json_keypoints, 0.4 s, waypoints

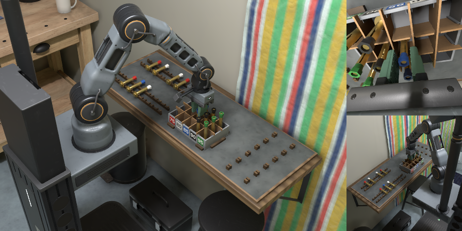R 441 -155 108, -2 0 -100, 2 100 0, 23. Base. Camera -535 -1077 1216, 51 56 -65, 74 -67 1
{"arm": {"points": [443.2, -155.3, 227.7, 440.9, -177.1, 107.8, 441.8, -133.9, 107.7]}, "base": [0.0, 0.0, 0.000]}

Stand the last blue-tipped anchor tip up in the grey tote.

{"arm": {"points": [446.3, -109.4, 272.7, 442.8, -131.5, 152.8, 443.5, -88.3, 152.6]}, "base": [0.6, 0.0, 0.000]}
